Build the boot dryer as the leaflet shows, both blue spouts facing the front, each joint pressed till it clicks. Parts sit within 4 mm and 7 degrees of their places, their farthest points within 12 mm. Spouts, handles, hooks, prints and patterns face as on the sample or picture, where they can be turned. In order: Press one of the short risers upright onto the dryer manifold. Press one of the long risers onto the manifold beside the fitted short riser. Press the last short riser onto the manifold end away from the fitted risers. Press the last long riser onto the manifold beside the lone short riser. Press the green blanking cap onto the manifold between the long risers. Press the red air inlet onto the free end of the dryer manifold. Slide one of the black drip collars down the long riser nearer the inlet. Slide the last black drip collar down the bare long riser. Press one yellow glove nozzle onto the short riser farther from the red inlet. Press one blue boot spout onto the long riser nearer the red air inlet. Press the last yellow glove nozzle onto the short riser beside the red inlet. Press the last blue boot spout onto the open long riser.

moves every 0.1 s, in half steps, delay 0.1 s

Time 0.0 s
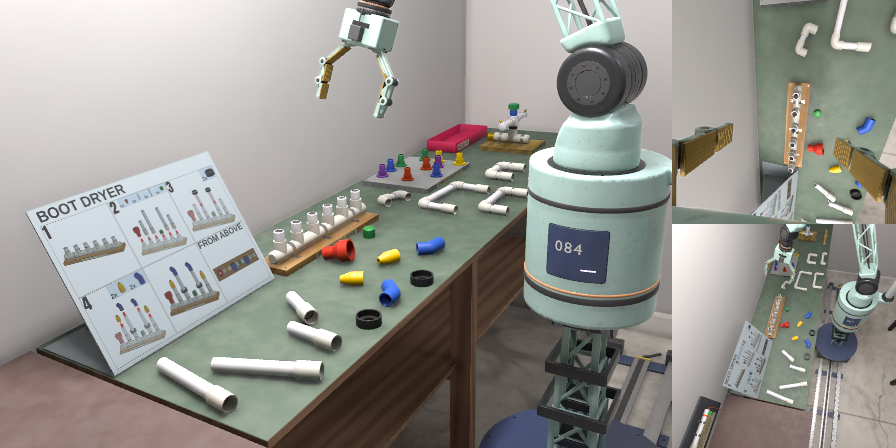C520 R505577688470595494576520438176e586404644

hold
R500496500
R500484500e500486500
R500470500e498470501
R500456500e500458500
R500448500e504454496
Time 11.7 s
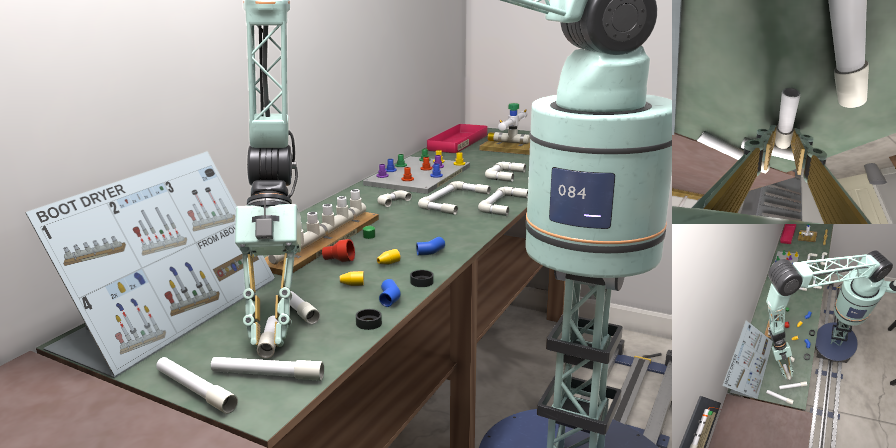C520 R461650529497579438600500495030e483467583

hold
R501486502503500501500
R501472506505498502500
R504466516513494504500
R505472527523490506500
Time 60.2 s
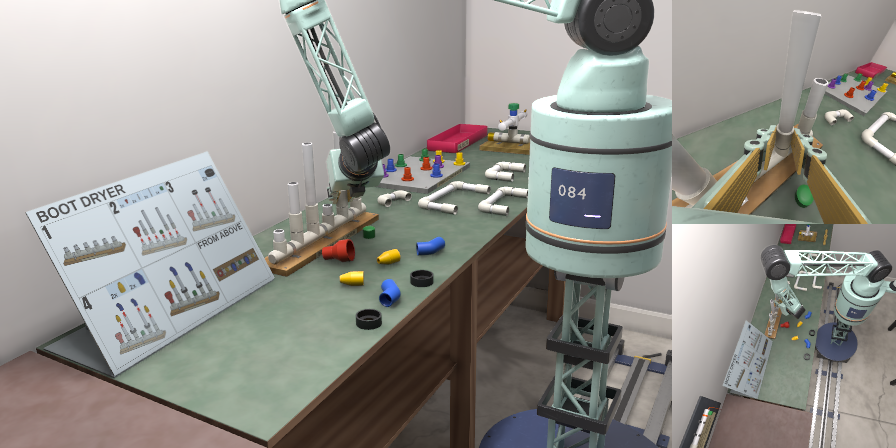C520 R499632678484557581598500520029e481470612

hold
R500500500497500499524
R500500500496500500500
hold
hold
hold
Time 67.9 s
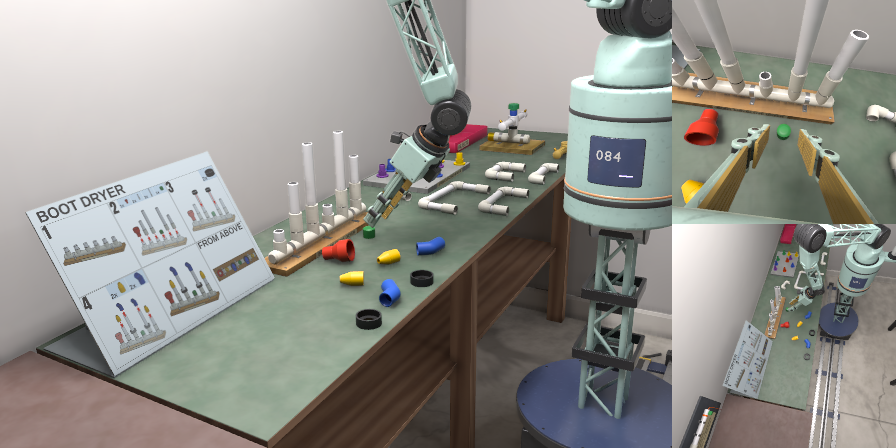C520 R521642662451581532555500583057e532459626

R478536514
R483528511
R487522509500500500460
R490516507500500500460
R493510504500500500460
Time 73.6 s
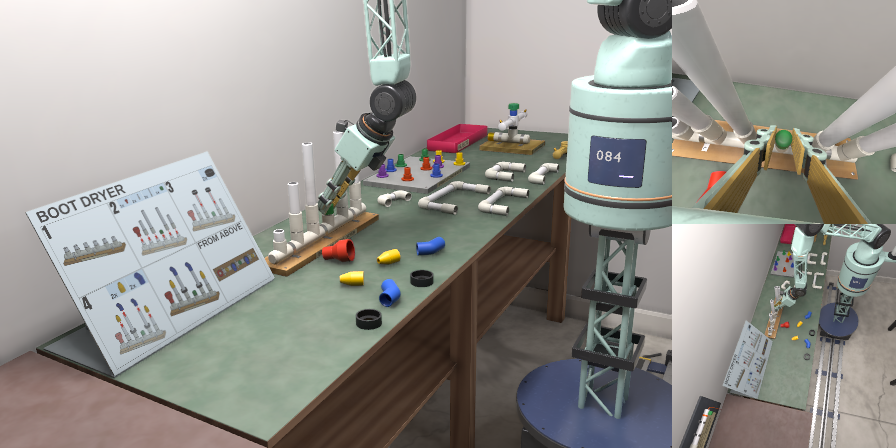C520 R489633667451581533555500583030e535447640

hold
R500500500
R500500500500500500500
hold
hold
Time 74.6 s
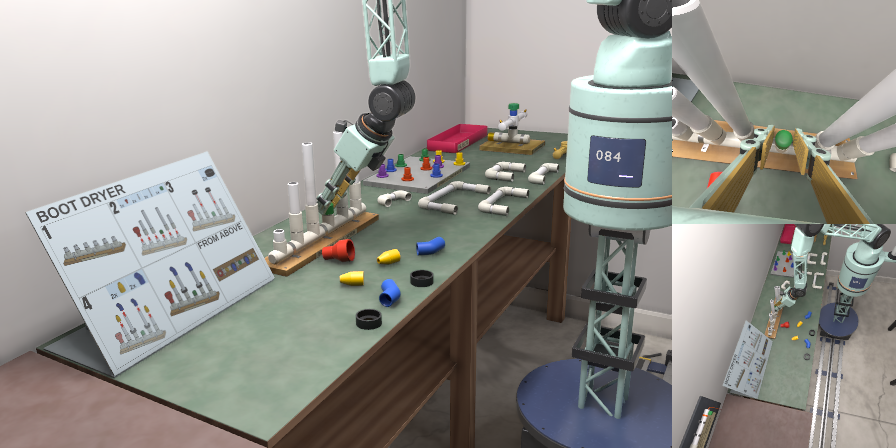C520 R489633667452581533556499583045e535447639

hold
hold
hold
R506492495497498499500
R516484487497496499500
R529480469500494500500
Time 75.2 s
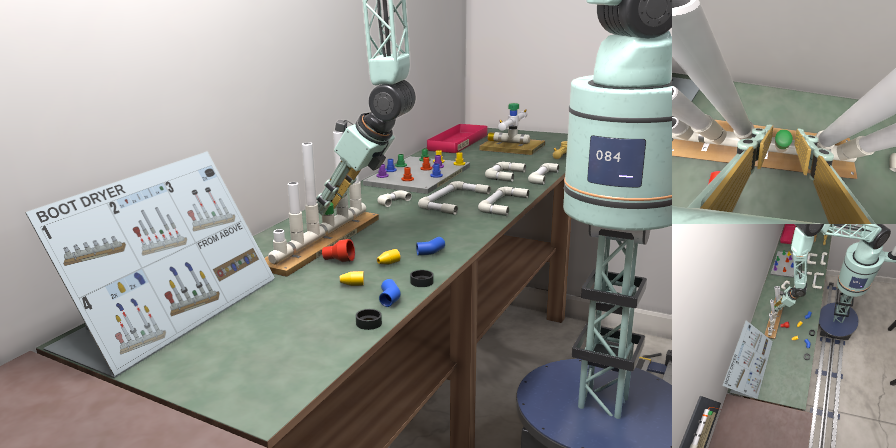C520 R490633666452581533555499583045e535446640

R538486447503492501517
R546498423504488503500
R547508407504484503531
R544514397504482503500
R542512396501482502500
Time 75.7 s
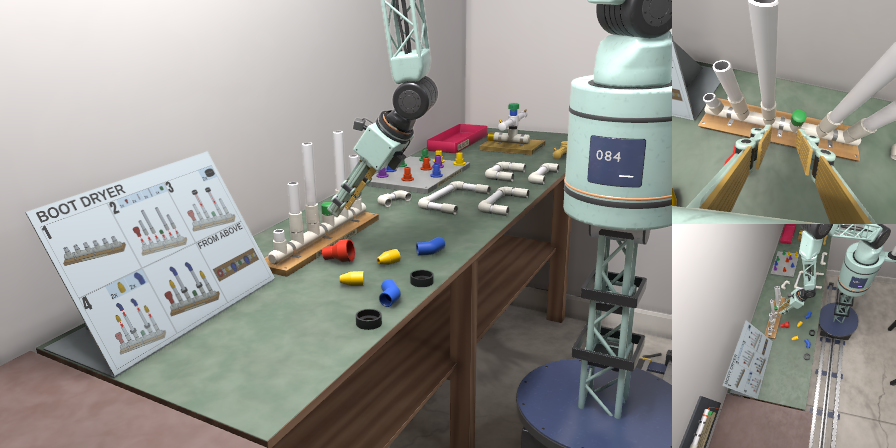C520 R500630651447580529547499588055e539445625

R539508404499482503500
R535510415499484503500
R527518435498488505500
R519524454498492505500
R509526478
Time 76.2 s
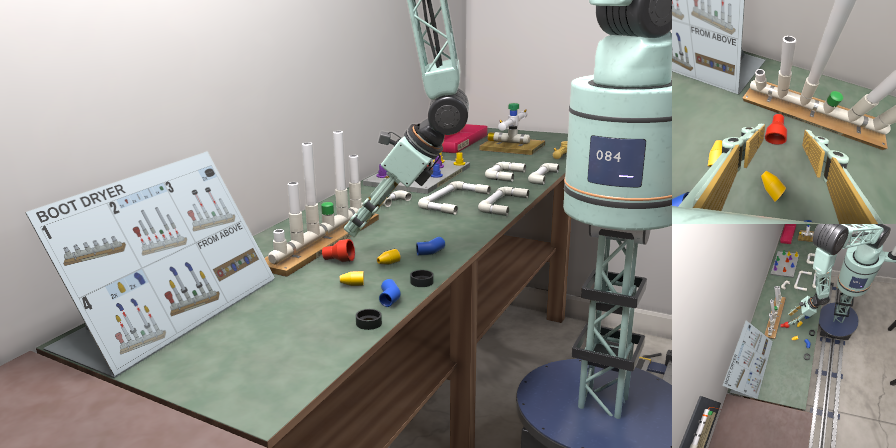C520 R509633627441578522534499594076e545451602

R499524494498498501500
R496514500
hold
R500500500
hold
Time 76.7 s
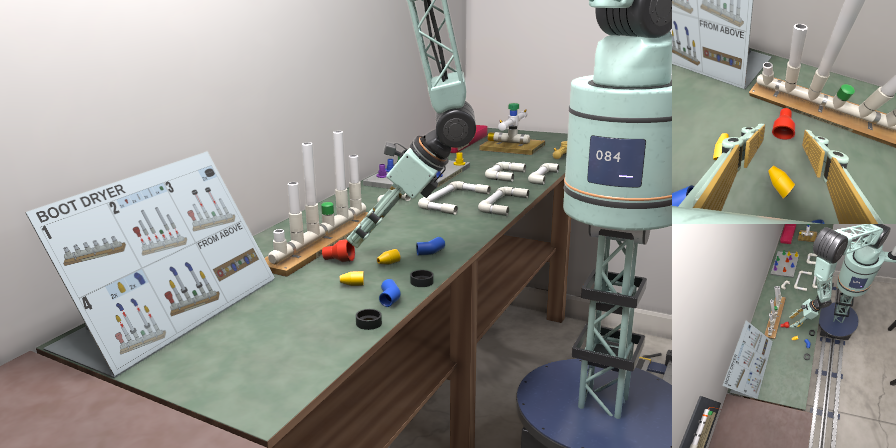C520 R510638624439577520532500595076e544457598

hold
hold
R494506501
R488514504
R479524508
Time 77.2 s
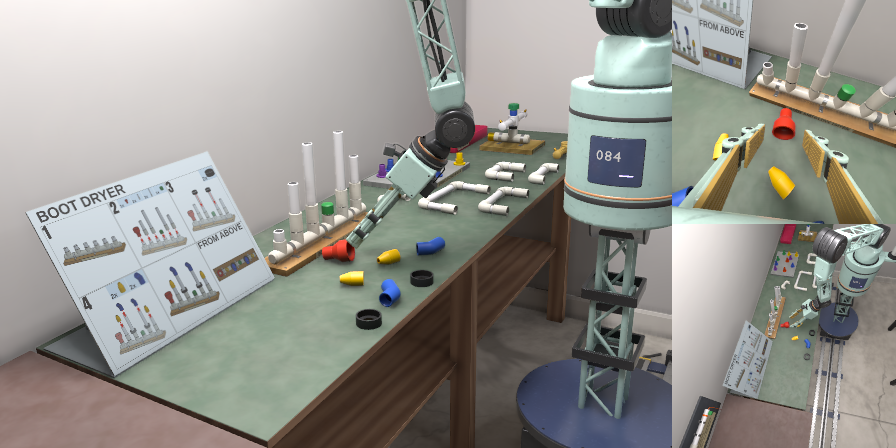C520 R509639624439577520532501595076e543457598

R473530509
R471534510
R473534509501500502500
R479528508
R483520506500500500460
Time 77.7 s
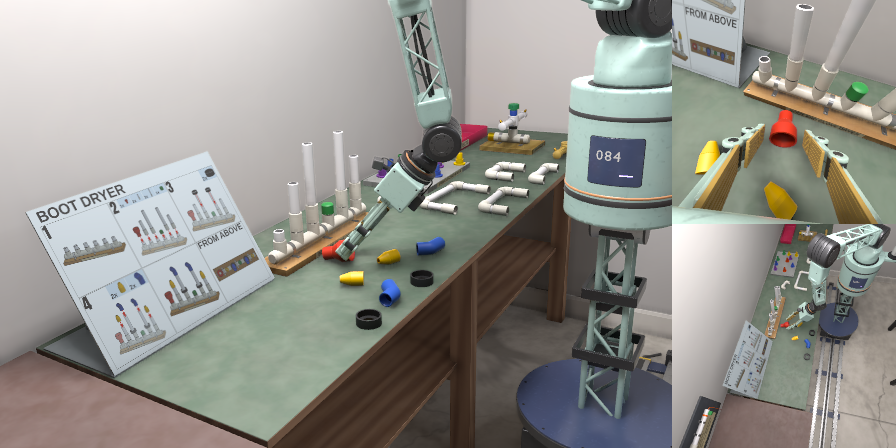C520 R502647627439577521532500595076e538465602

R489514505500500500460
R492510502500500500460
R496504500500500500460
R498500501500500500460
R500498500500500500490
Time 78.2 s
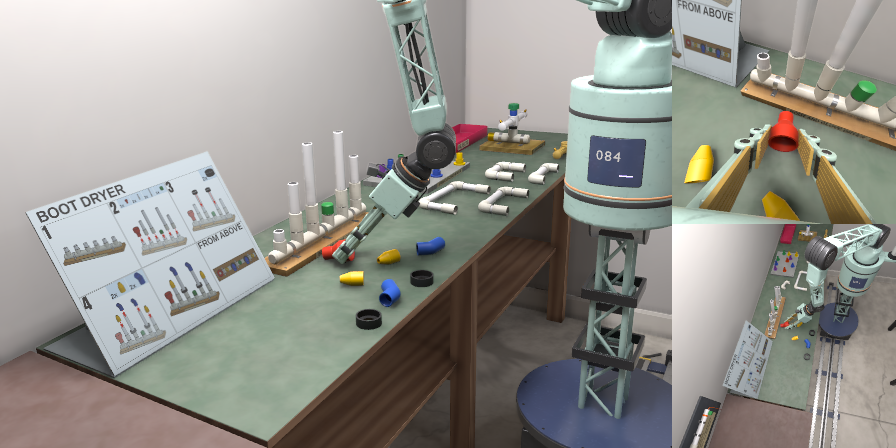C520 R500650627439577521533500595051e536468603

R500500500500500500490
R500500500500500500490
hold
hold
hold
R499484498497498499500
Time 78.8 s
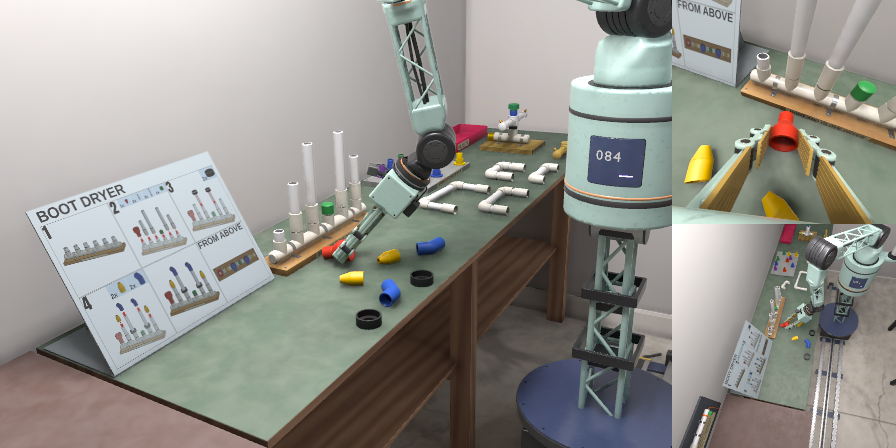C520 R500650627439577521533500595050e536468603

R496470497496494497500
R491462496495486491500
R487464491495478487500
R482468487495472482500
R479472486495466482500
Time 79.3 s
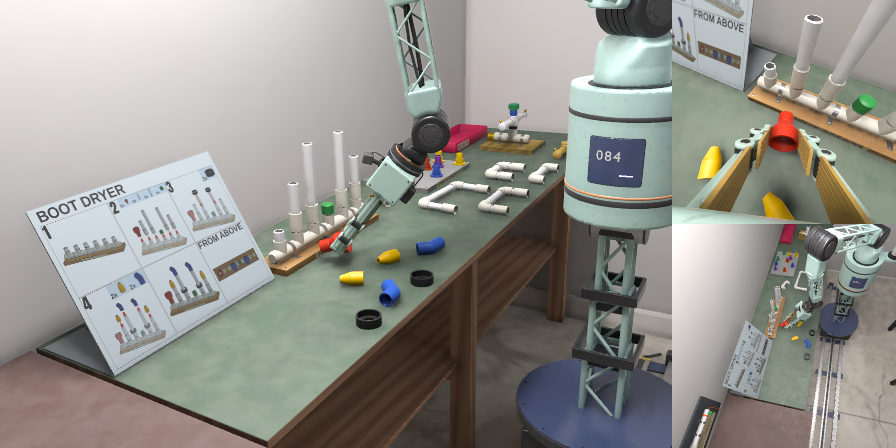C520 R498643626441580514524500597050e537458610

R478476487496464484500
R476476488497462486500
R477476489500462487500
R475480490503460487500
R475480490504460489500
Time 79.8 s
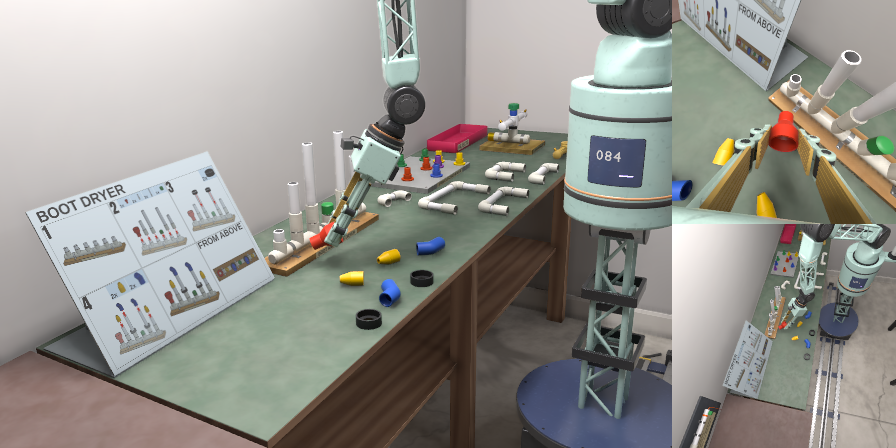C520 R493636623451587498493499600050e539445626

R476480492504462491500
R476480492507462492500
R474482493508462494500
R476482497511464495500
R477484498512464496500
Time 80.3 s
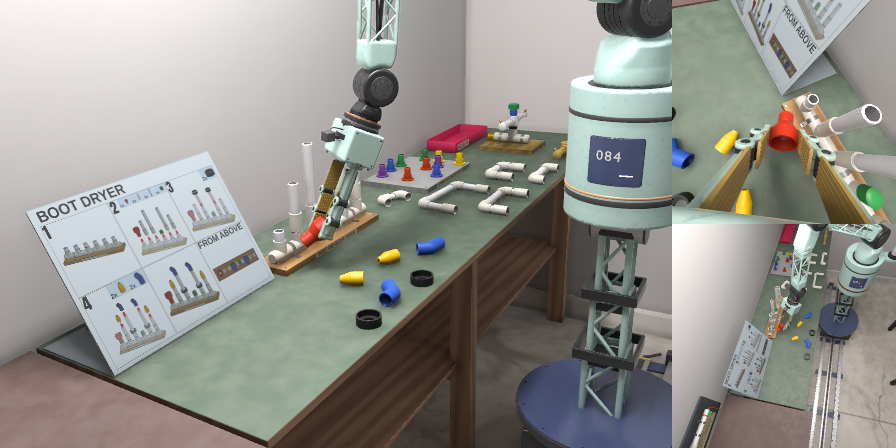C520 R486631621461591488459494591050e541438635

R480484497514464497500
R479484497514466497500
R479482497515466499500
R480482501517466498500
R480484501518468500500
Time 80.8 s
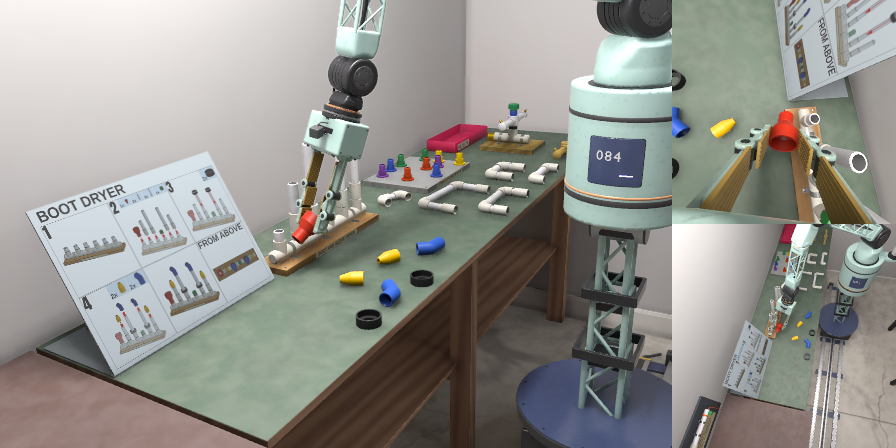C520 R480627620468594489431486571050e542435637

R479484502520468499500
R476484501520468499500
R479484502520468499500
R475482504521468501500
R480484505522468500500
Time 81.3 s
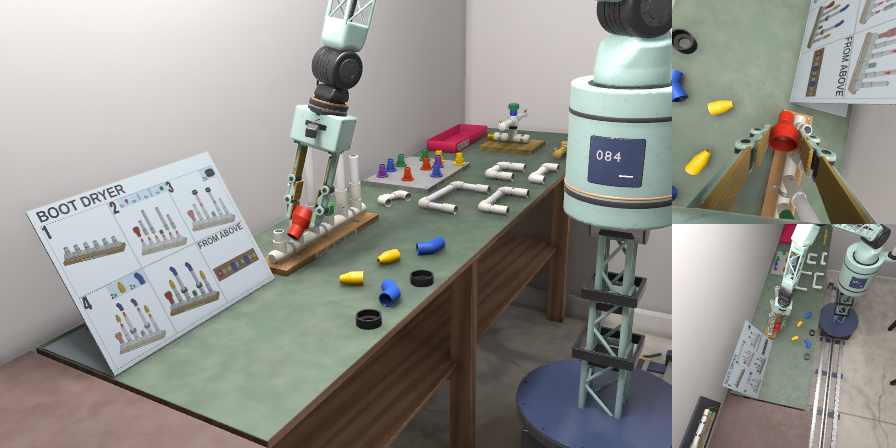C520 R476623620473596495413477544050e544434634

R475482504524470499500
R477486503524470499500
R479486502524470499500
R481486503525470501500
R481486503525472501500
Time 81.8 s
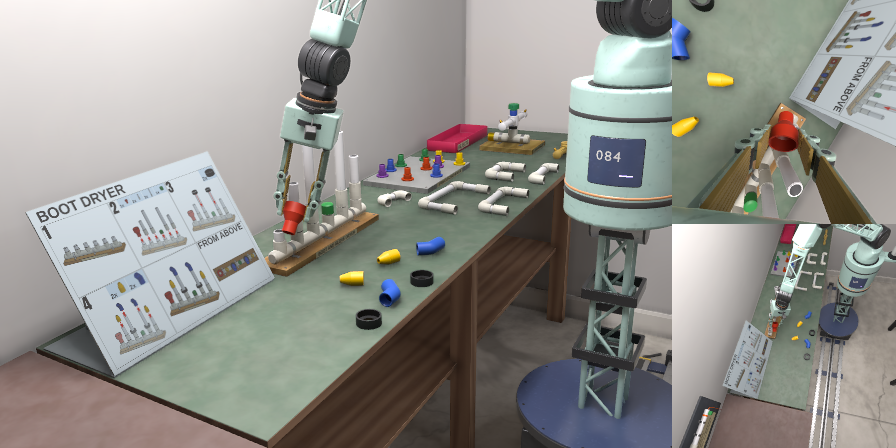C520 R471620622474596507404473512050e545434629

R483490502527472500500
R485490501527472500500
R485490501527472500500
R486492503527472500500
R487494502527472500500
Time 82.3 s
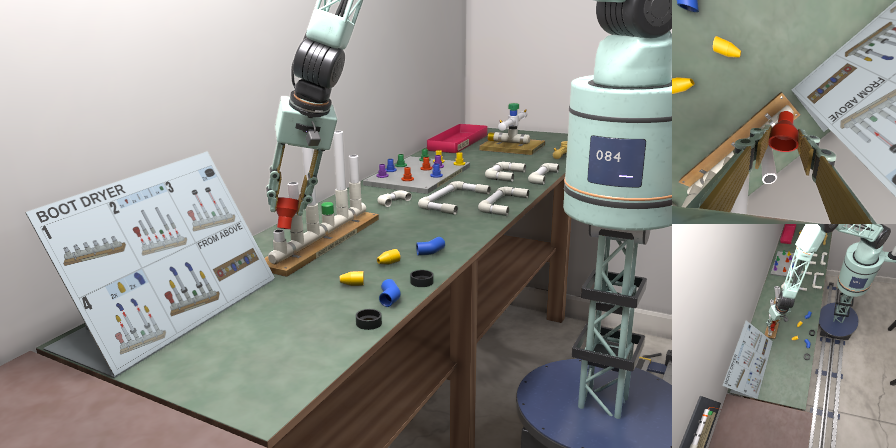C520 R466617622471593521405476480050e546435622

R487494502529472499500
R488494499529472499500
R488498499529474499500
R489498501527476500500
R491500500524478499500
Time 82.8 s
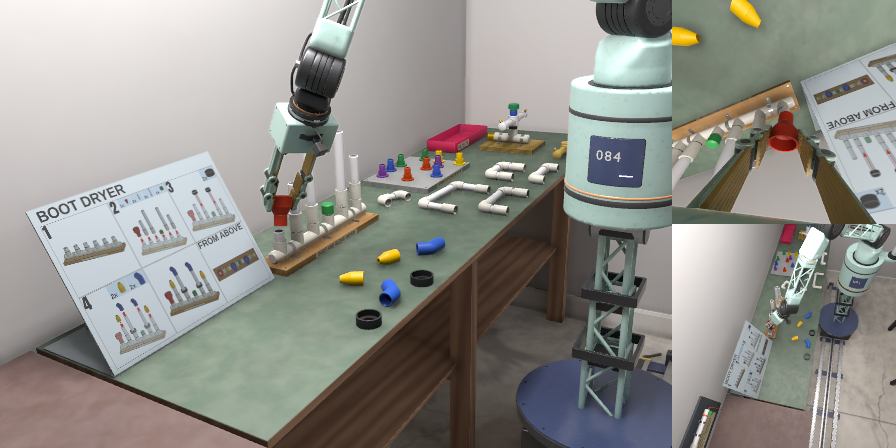C520 R463616623466587535414486451050e546439614

R494500501521480498500
R494504501518484500500
R496508500513488500500
R497512499511492499500
R500512500506494499500
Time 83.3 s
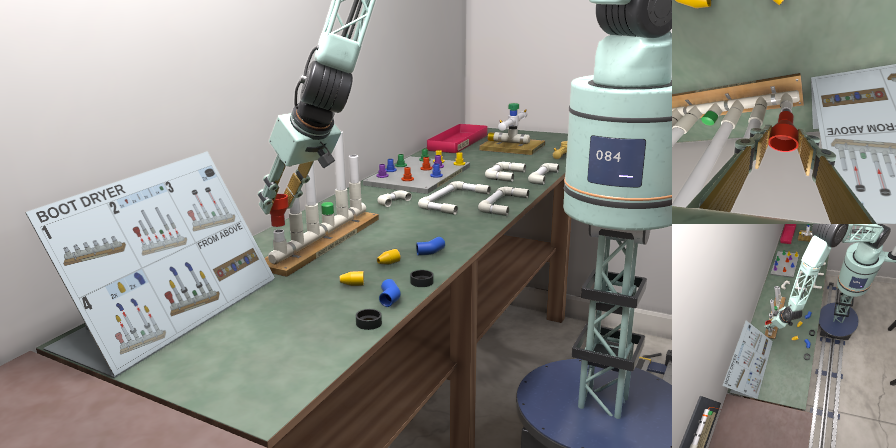C520 R461616623461581544423498436050e546444608

R500508500
hold
hold
R501502502
R501506502502498499500
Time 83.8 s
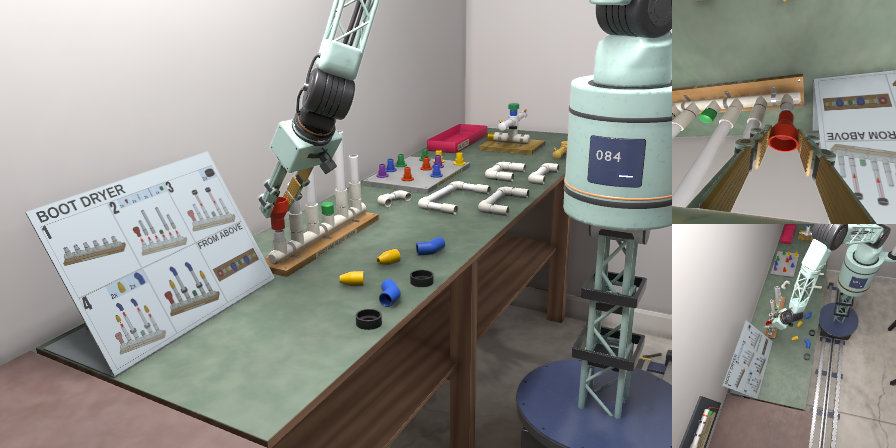C520 R461618623460580545425500434050e545446607

R500510500
R499512498
R500512500
R500512500
R500510500
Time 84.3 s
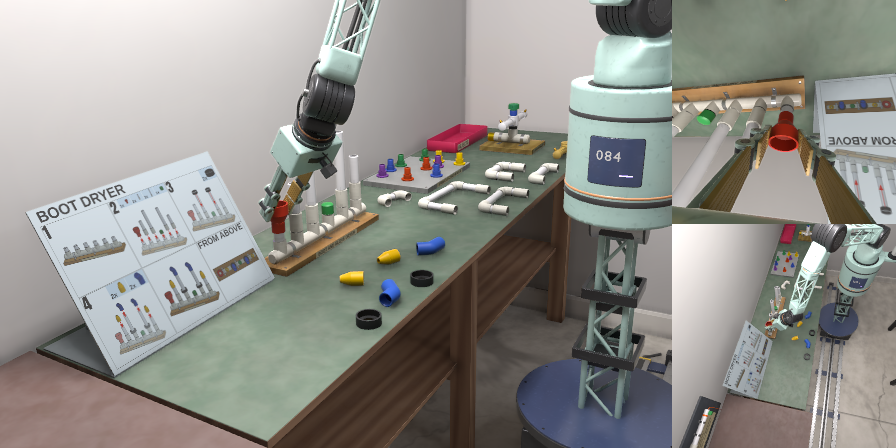C520 R461621623460580546425501433050e544448606

R500510500
R500510500
R500510500
R500510500
R500512500
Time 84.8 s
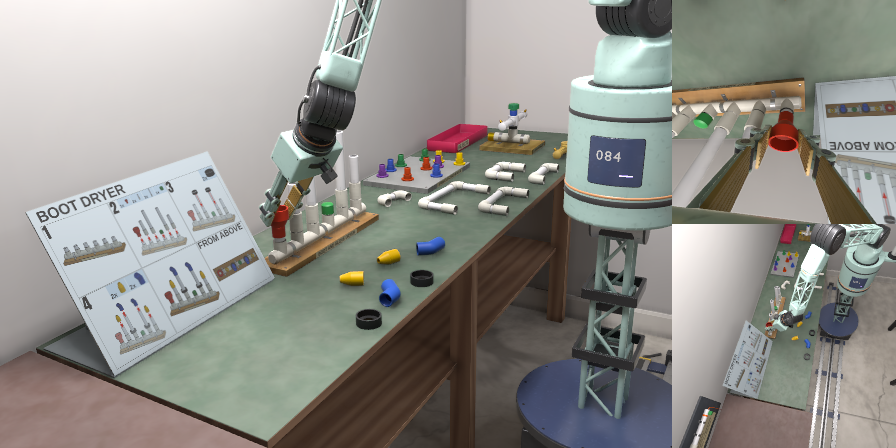C520 R461624623460579546425501433050e543450606

R500512500
R500510500
R500510500
R501516502
R501520502
R499524503
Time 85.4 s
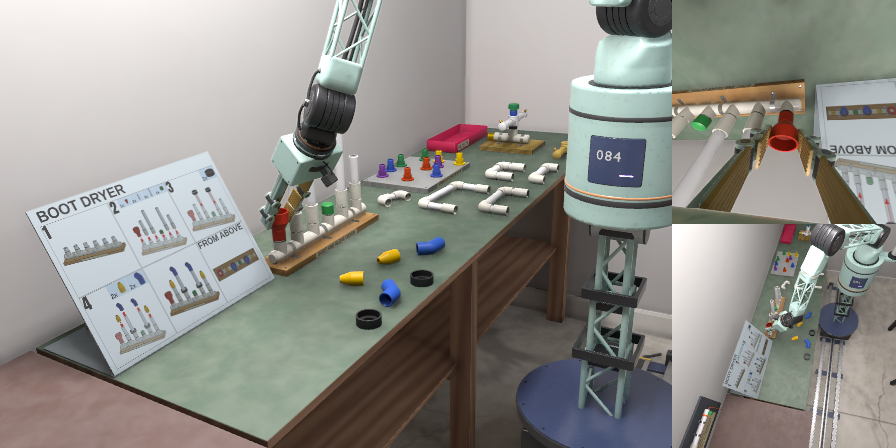C520 R461625623460579546425501433050e542452605

R498528501
R499534503497500499500
R499538503
R499542503
R501544502
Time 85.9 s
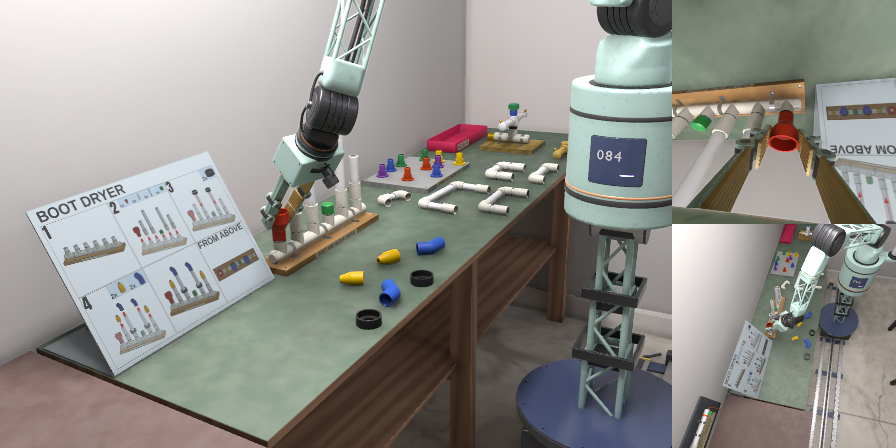C520 R461625623460579546425501433050e542453605

R499550503
R498504501497500499500
hold
hold
hold
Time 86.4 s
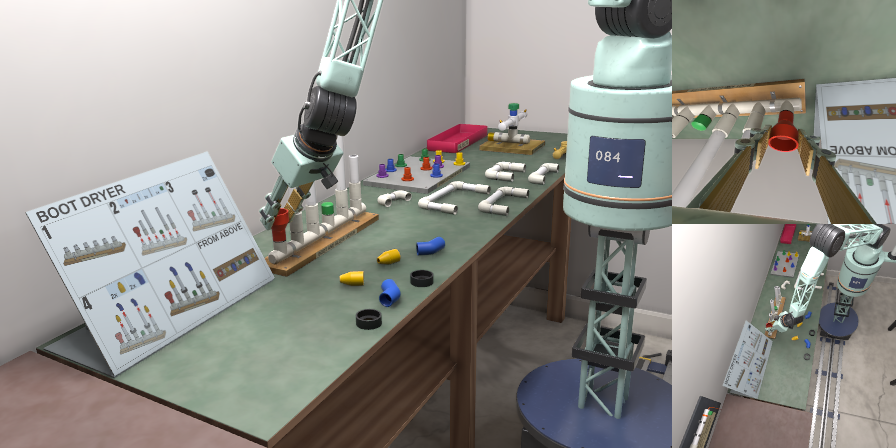C520 R461625623460579547425501434050e543453604

hold
hold
R500500500500500500500
hold
hold
hold
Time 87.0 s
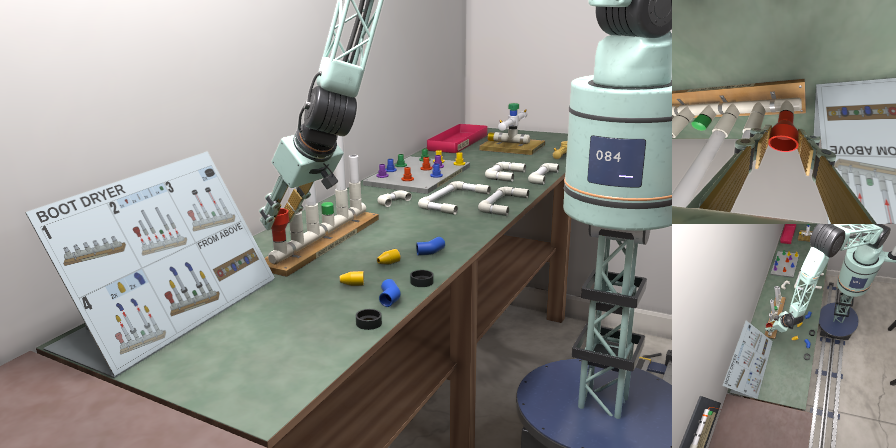C520 R461625623460579547425501433050e542453604

hold
hold
hold
hold
R500500500500500500516
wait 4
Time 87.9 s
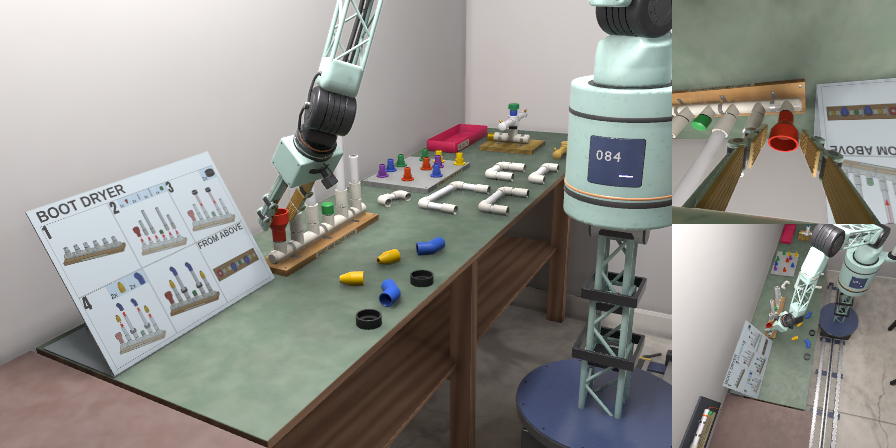C520 R461625623460579547425501434066e542453604

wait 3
R506492495497498499500
R515486486496496497500
R531486469497488499500
R544496451499482498508
R557506435501476497500
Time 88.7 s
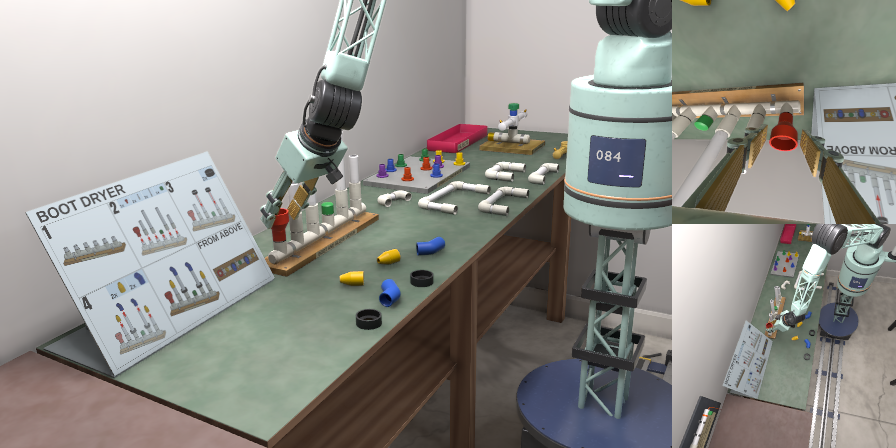C520 R464623620458580543428500430066e545449604

R565516425502474495500
R567524419502472495500
R567524415502474495500
R567522415499476494500
R566520413496476493500
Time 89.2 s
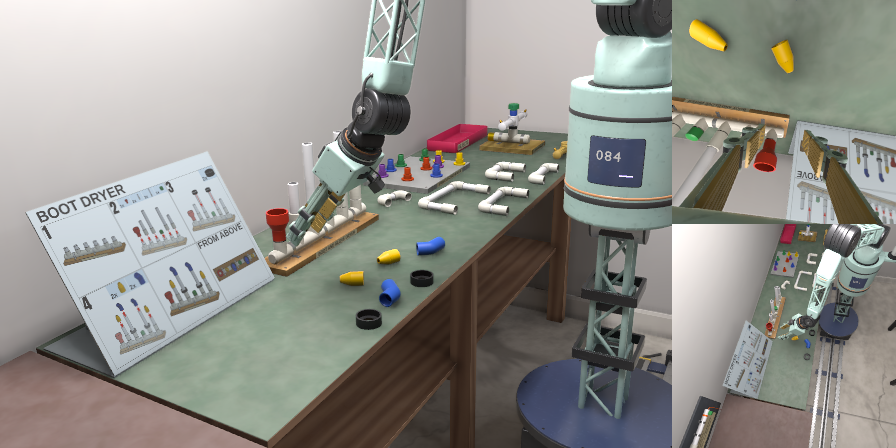C520 R480627600451580534447503415074e553447590

R564516414496476493500
R563514412497476495500
R563514412497476495500
R563512412496476493500
R564510414495476494500
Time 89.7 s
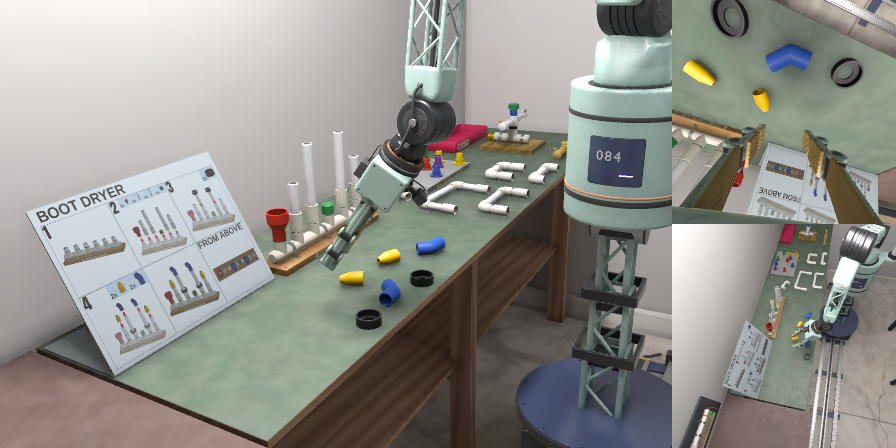C520 R497631576448582522467504406074e563447575

R564508414495476494500
R560508418493476495500
R553508428492478493500
R544510442494482492500
R533512454495486494500
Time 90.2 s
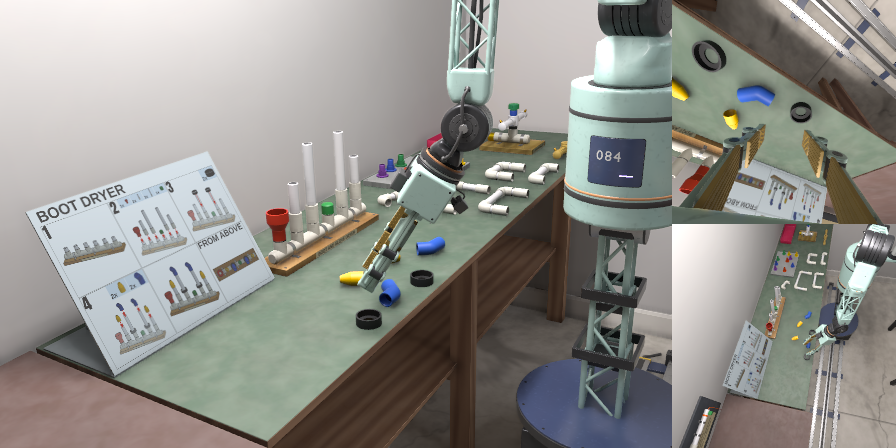C520 R513634555448585508487501401074e574446564

R515516472496490496500
R503518487
R496512497
R497504499
hold
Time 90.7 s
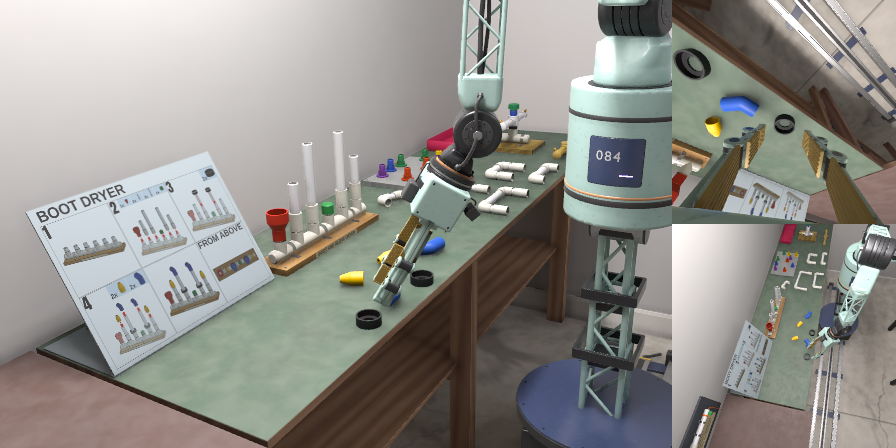C520 R518638548450586502494500400074e575448561

hold
R496508500
R489516501
R482530500501500502500
R477536498502500504500
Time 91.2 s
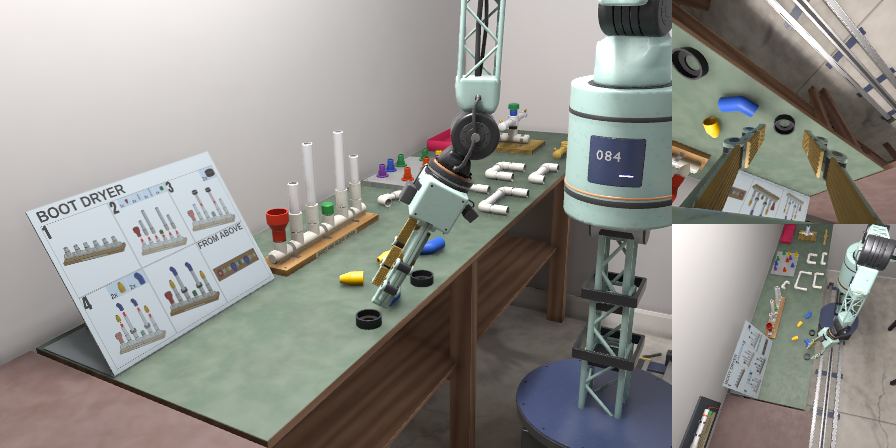C520 R517639548450587502495499400074e574450561

R477540498
R478536500
R483530502
R485524501498500501473
R489516501
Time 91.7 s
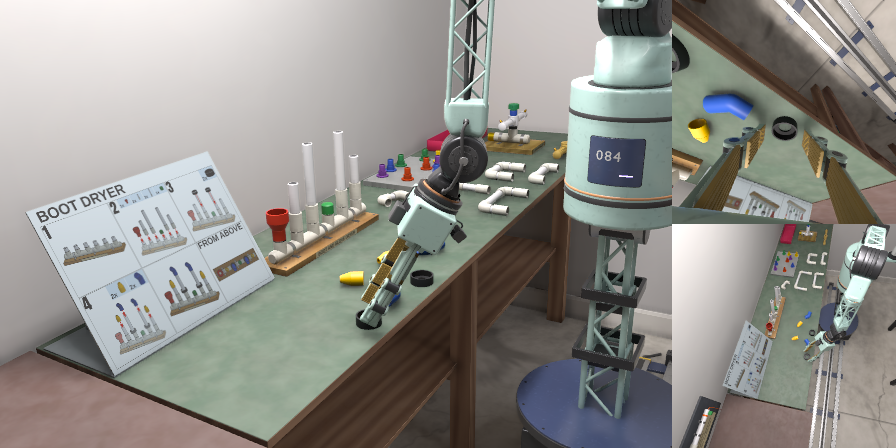C520 R511648548449586503494500400074e569460560

R494510501500500500500
hold
hold
R500504500
R500504500500500500495
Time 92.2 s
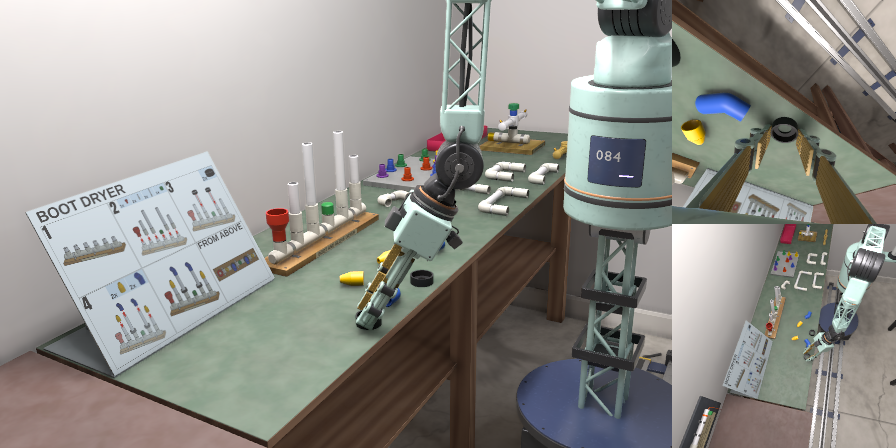C520 R509651548449586503494500400050e568462560

hold
hold
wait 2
R498488501
R498472505
R495452525
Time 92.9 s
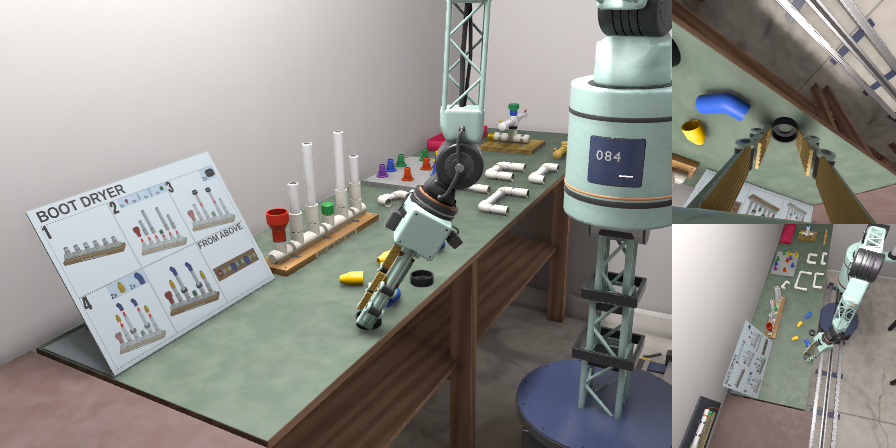C520 R509650548449586503494500400050e568461560

R489442546501500497500
R482434567503502496500
R481432581504504494500
R478432590504506496500
R477436592504506496500
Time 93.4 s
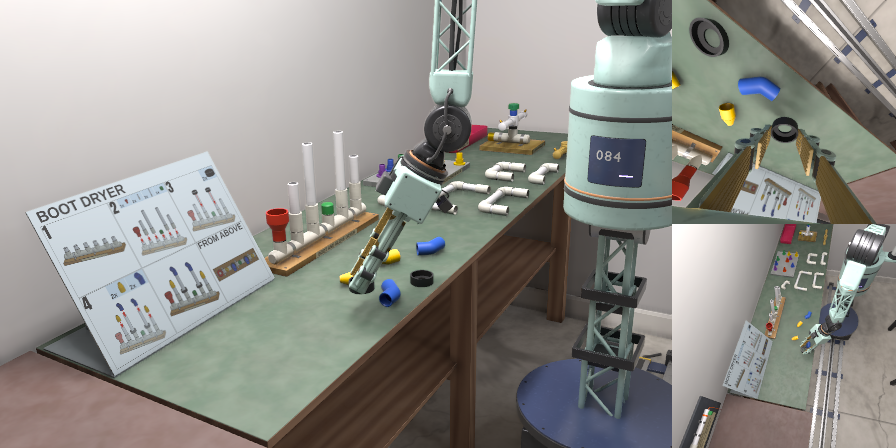C520 R506635561450587504494500400050e566446573

R477436592505508497500
R475436593504510498500
R477434592502510499500
R475434593503510501500
R475436593503510501500
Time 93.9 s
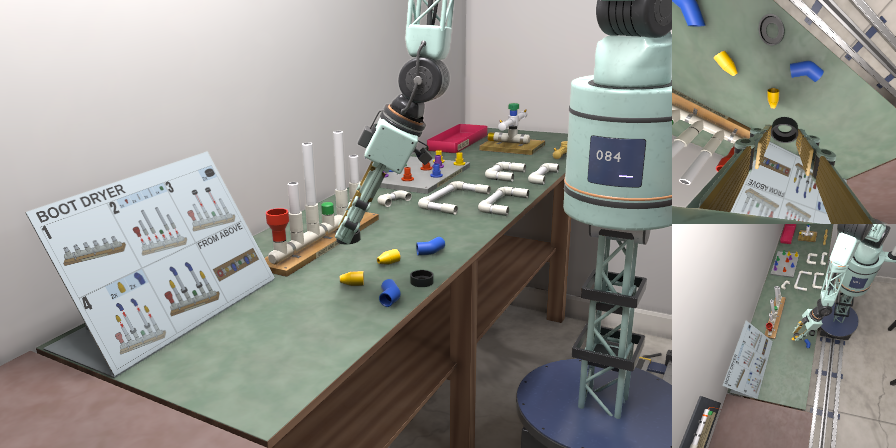C520 R501617585453588507488501401050e564428594

R473438592501510502500
R473436592501510502500
R473436592502510504500
R472436590502510504500
R470438591500512504500
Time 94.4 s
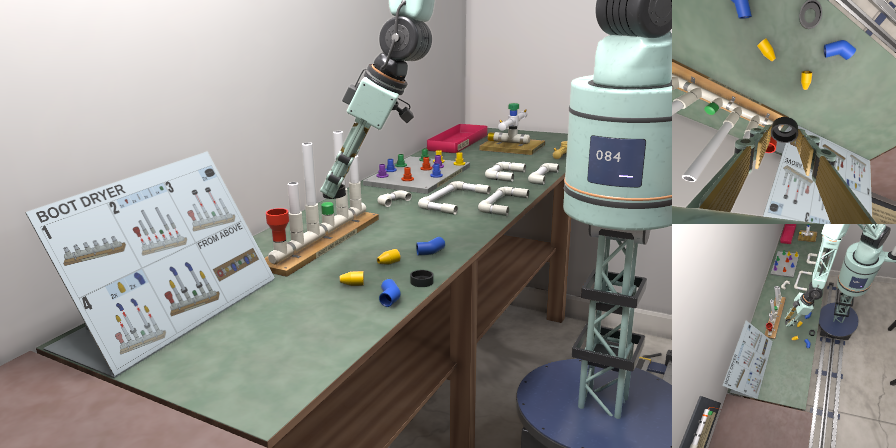C520 R494600610452587510480501402050e566414615

R470440591500512504500
R470442591502510504500
R469446590502508504500
R468452588502508504500
R471462580502508504500
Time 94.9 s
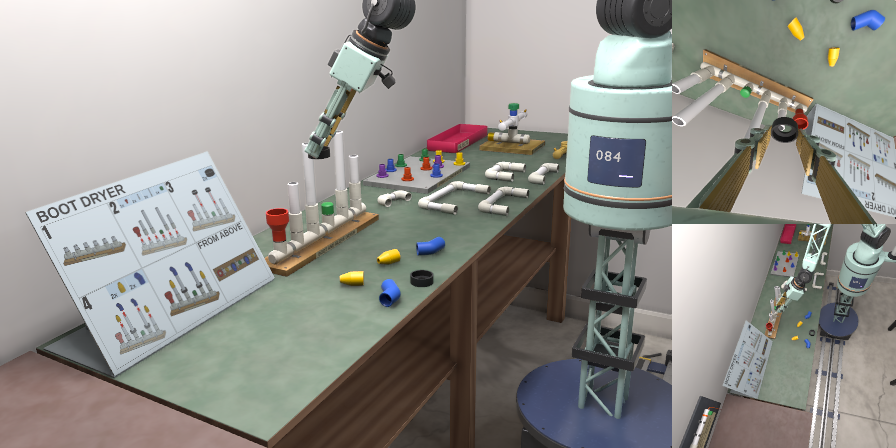C520 R486584634451586513472499404050e571402634

R473472570
R477486556
R481498546503502501500
R488512529
R496518511502500499500
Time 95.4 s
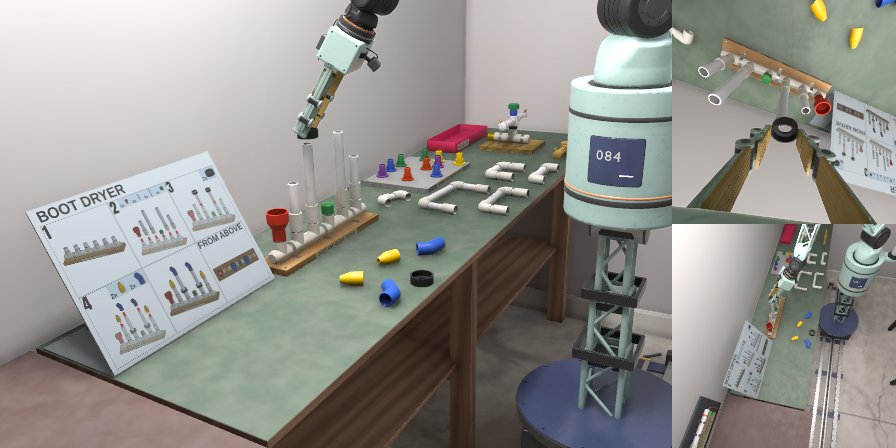C520 R480578651451586515469499405050e572399647

R499512503502500499500
R500504500
hold
hold
hold
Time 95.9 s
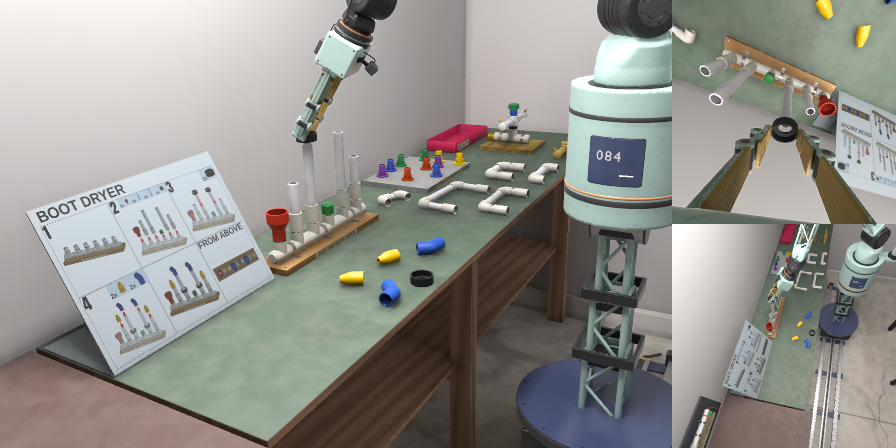C520 R479581653451586516469500405050e570401647

R500504500
R500508500
R500512500
R501510502
R501510502
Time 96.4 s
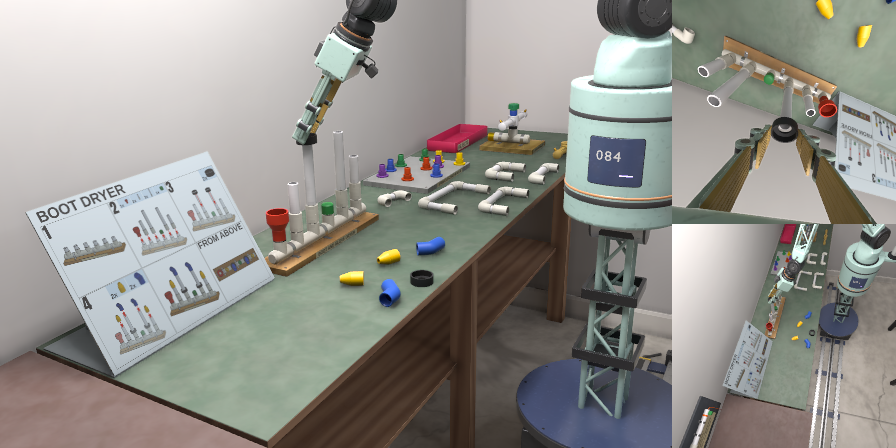C520 R479582653451586516469500405050e569402647

R500512500
R500512500
R500510500
hold
R500502500
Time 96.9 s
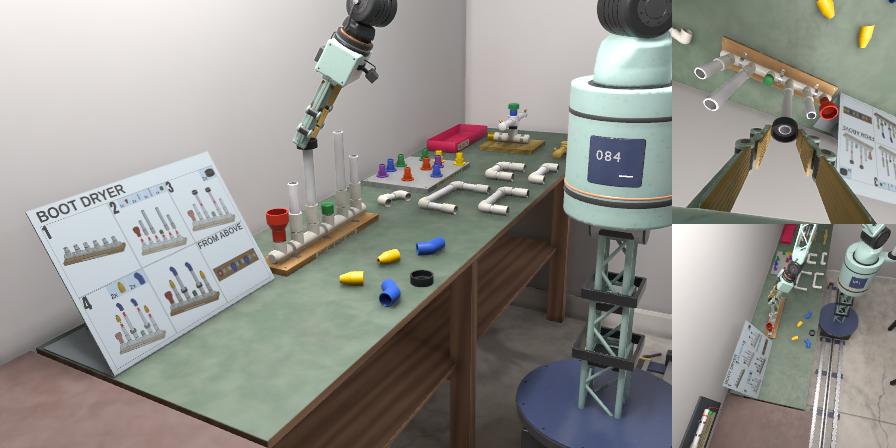C520 R479585653451586516469500405050e567404647

hold
hold
R500506500
R500518500
R499534498
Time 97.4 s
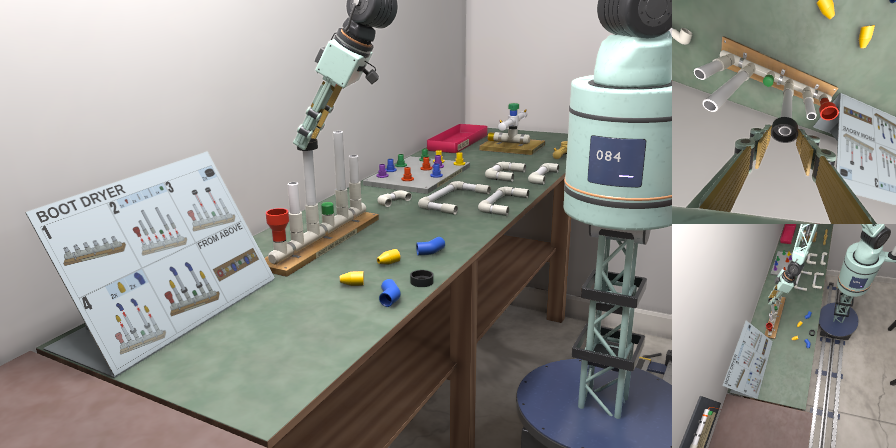C520 R479586653451586516469500405050e566404646

R500546500
R500560500501500502500
R500570500
R499574498
R500570500
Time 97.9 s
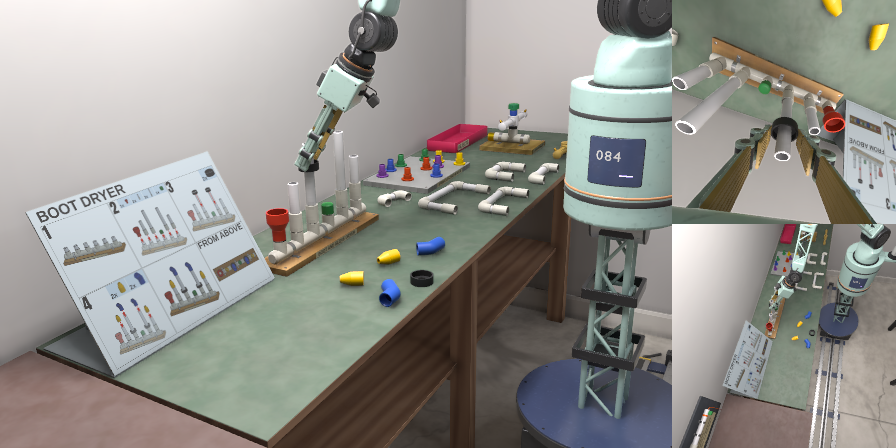C520 R480601653451586517468501405050e557414645

R500562500
R500556500498500501500
R500548500
R500542500
R500534500
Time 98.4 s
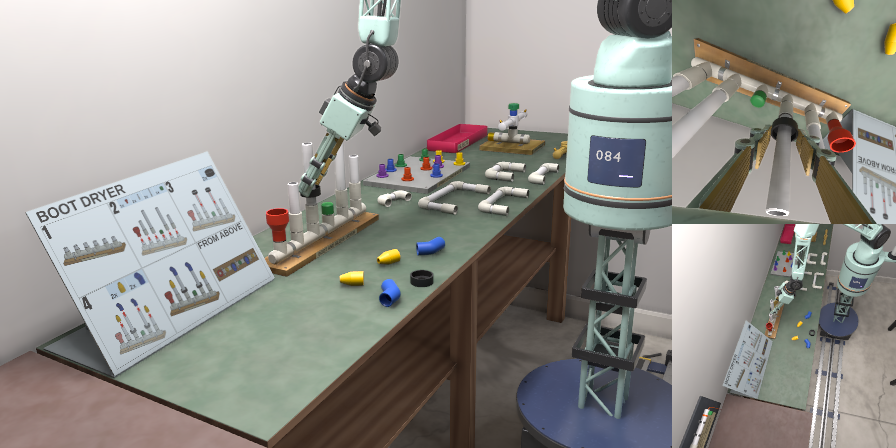C520 R479616653450585516468500405050e546428643

R500528500
R500518500
R500512500
hold
hold
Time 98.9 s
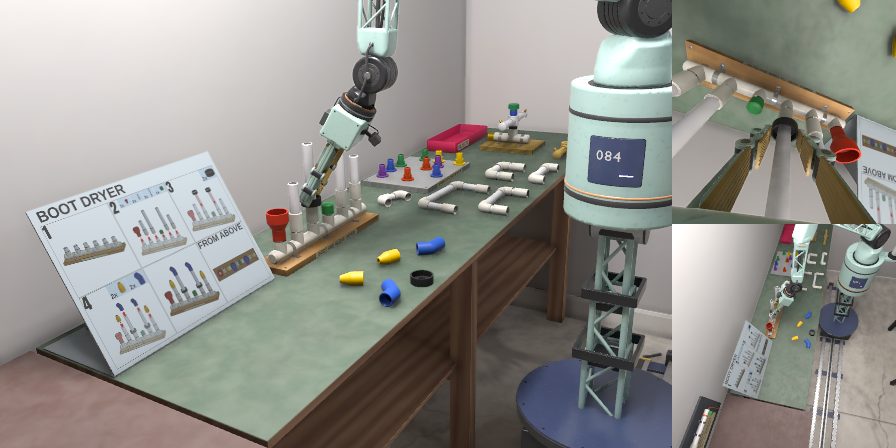C520 R479622653451585516468500405050e543433642

R500500500
hold
hold
hold
R500500500500500500515
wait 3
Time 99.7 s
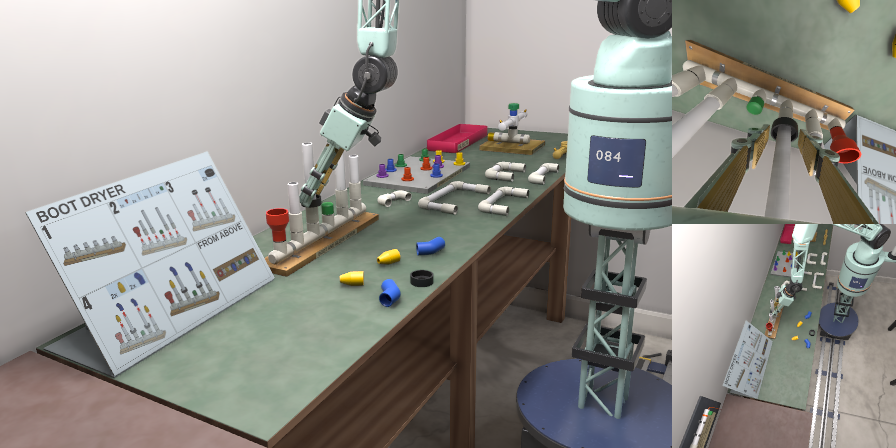C520 R479622653451586516468500405064e543433642

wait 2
R507492496
R516484492
R536482477
R552492460499504498509
R567508442499506498500
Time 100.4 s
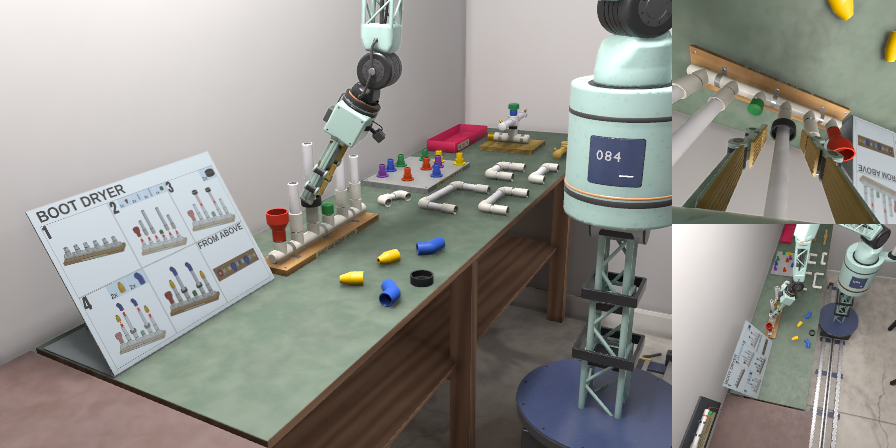C520 R483619651451586516468500405065e545430641

R576522433498508496500
R577528427
R579526426500502496500
R581526425500500496500
R580524428499498494500
